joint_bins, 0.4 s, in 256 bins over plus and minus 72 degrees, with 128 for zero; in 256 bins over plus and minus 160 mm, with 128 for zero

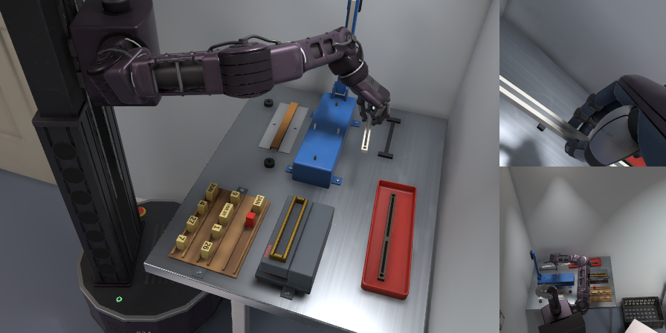R joints 111 28 -117 85 72 -66 82, 623 -126 115, 1 0 -100, 95 -32 1, 8, tips 12 28 104, 20 49 106, 5 50 105, -9 36 47, -18 35 43. Torso joints 561. Base. Camera 350 -996 778, 0 73 -68, 100 1 0

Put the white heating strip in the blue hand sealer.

139 133 121 164 124 121 156 0 128 128 128 128 128 128 128 128 128 128 128 128 128 128 128 128 128 128 128
